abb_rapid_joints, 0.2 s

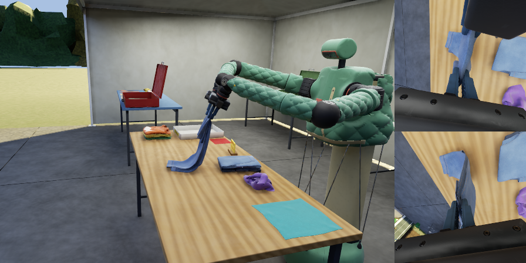R joints 107 37 -105 102 -98 65 167, 875 -96 327, 43 12 -90, -90 19 -40, 8. L joints 87 29 -78 94 76 -76 -40, 893 -12 328, 34 -29 -89, -89 19 -41, 8. Torso joints 679. Base. Camera 1439 1424 644, -30 -92 -25, -95 30 3
T_ROB_R: MoveAbsJ [107.4,37.2,-105.2,101.7,-98.5,65.2,167.4], vmax, fine, tool0;
T_ROB_R: g_MoveTo 8.2;
T_ROB_L: MoveAbsJ [86.8,29.2,-77.7,93.9,76.4,-76.2,-40.3], vmax, fine, tool0;
T_ROB_L: g_MoveTo 7.8;
Set_torso [679.4];
Set_base [0.0,0.0,0.0];

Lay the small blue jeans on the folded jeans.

T_ROB_R: MoveAbsJ [106.9,37.8,-105.7,105.1,-101.3,65.1,171.0], vmax, fine, tool0;
T_ROB_R: g_MoveTo 4.6;
T_ROB_L: MoveAbsJ [85.6,31.0,-78.0,97.9,74.6,-75.6,-38.1], vmax, fine, tool0;
T_ROB_L: g_MoveTo 4.5;
Set_base [-0.1,-0.2,0.0];
